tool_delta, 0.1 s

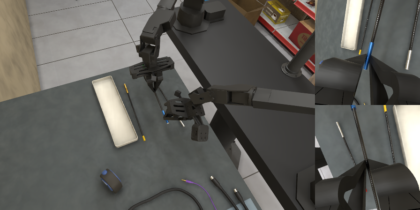R 14 635 488, 8 98 -20, -93 1 -35, 5. L 61 641 366, -57 82 6, 79 54 29, 7. Camera 737, 4 84 55, 100 -4 0

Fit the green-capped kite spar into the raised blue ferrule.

R500500500500500500495 L500501499500500500493
